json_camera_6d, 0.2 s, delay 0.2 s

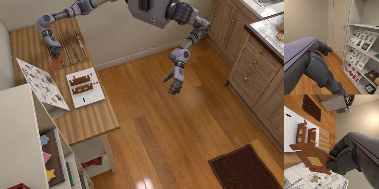R -597 -258 1614, -20 93 30, 94 26 -21, 2, tips 15 38 124, 21 55 125, 5 55 125, -12 43 56, -28 41 51. L 160 -52 1492, -58 72 38, -26 -61 75, 96, tips 15 12 123, 26 -105 124, 5 -106 125, -16 -106 122, -40 -102 103. Base. Camera 1425, -1 -58 -81
{"right": {"position": [-0.597, -0.258, 1.614], "rotation": [0.271, -0.245, 0.931, 0.942, 0.264, -0.205], "gripper": 0.002, "thumb": [0.015, 0.038, 0.124], "index": [0.021, 0.055, 0.125], "middle": [0.005, 0.055, 0.125], "ring": [-0.012, 0.043, 0.056], "little": [-0.028, 0.041, 0.051]}, "left": {"position": [0.160, -0.052, 1.492], "rotation": [-0.769, -0.338, -0.542, -0.262, -0.606, 0.751], "gripper": 0.096, "thumb": [0.015, 0.012, 0.123], "index": [0.026, -0.105, 0.124], "middle": [0.005, -0.106, 0.125], "ring": [-0.016, -0.106, 0.122], "little": [-0.040, -0.102, 0.103]}, "base": [0.000, 0.000, 0.000]}

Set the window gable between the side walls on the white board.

{"right": {"position": [-0.598, -0.258, 1.613], "rotation": [0.271, -0.242, 0.932, 0.942, 0.265, -0.205], "gripper": 0.000, "thumb": [0.017, 0.053, 0.119], "index": [0.020, 0.045, 0.122], "middle": [0.005, 0.048, 0.121], "ring": [-0.012, 0.043, 0.056], "little": [-0.028, 0.041, 0.050]}, "left": {"position": [0.159, -0.052, 1.492], "rotation": [-0.769, -0.338, -0.542, -0.264, -0.605, 0.751], "gripper": 0.096, "thumb": [0.015, 0.012, 0.123], "index": [0.026, -0.105, 0.124], "middle": [0.005, -0.106, 0.125], "ring": [-0.016, -0.106, 0.122], "little": [-0.040, -0.102, 0.103]}, "base": [-0.075, -0.096, 0.240]}
